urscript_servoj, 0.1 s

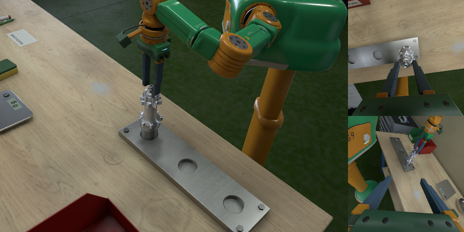R joints 76 50 -34 98 123 -95 125, 336 -82 1222, -5 79 -61, 92 28 28, 80. L joints 105 64 -86 104 -80 105 82, 345 260 1100, 1 1 -100, 65 -76 0, 35. Torso joints 883. Camera 317 969 1628, -4 -75 -66, -100 -1 8
servoj([1.3186, 0.8655, -0.5992, 1.7069, 2.1533, -1.6639, 2.1771]) # right
rq_move(0) # right
servoj([1.8382, 1.1252, -1.5090, 1.8198, -1.3947, 1.8311, 1.4327]) # left
rq_move(144) # left
set_torso([0.883])

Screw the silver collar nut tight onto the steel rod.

servoj([1.3178, 0.8656, -0.5992, 1.7073, 2.1530, -1.6633, 2.1769]) # right
servoj([1.8365, 1.1242, -1.5094, 1.8144, -1.3960, 1.8322, 1.4711]) # left
